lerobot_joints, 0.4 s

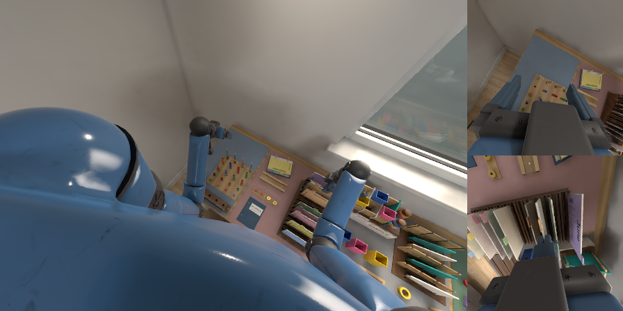R joints 8 14 96 0 -110 -89, 513 -272 955, 1 0 -100, 99 -14 0, 2. L joints 16 2 129 9 -97 -3, 510 300 1084, 57 0 -82, 13 -99 9, 94. Torso joints 785. Base. Camera 92 29 1695, 47 22 -86, 43 -90 0
{"right_j1.pos": 7.6, "right_j2.pos": 14.0, "right_j3.pos": 95.8, "right_j4.pos": 0.3, "right_j5.pos": -109.5, "right_j6.pos": -89.2, "right_grip.pos": 2, "left_j1.pos": 15.5, "left_j2.pos": 2.1, "left_j3.pos": 128.8, "left_j4.pos": 8.8, "left_j5.pos": -97.2, "left_j6.pos": -2.9, "left_grip.pos": 100, "t1.pos": 784.8, "forward.pos": 0.0, "left.pos": 0.0, "turn_left.pos": 0.0}

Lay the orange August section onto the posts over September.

{"right_j1.pos": 7.6, "right_j2.pos": 15.3, "right_j3.pos": 99.2, "right_j4.pos": 21.6, "right_j5.pos": -110.8, "right_j6.pos": -72.1, "right_grip.pos": 0, "left_j1.pos": 15.5, "left_j2.pos": 2.2, "left_j3.pos": 128.7, "left_j4.pos": 8.8, "left_j5.pos": -97.2, "left_j6.pos": -2.9, "left_grip.pos": 100, "t1.pos": 784.8, "forward.pos": 0.0, "left.pos": 0.0, "turn_left.pos": 0.0}
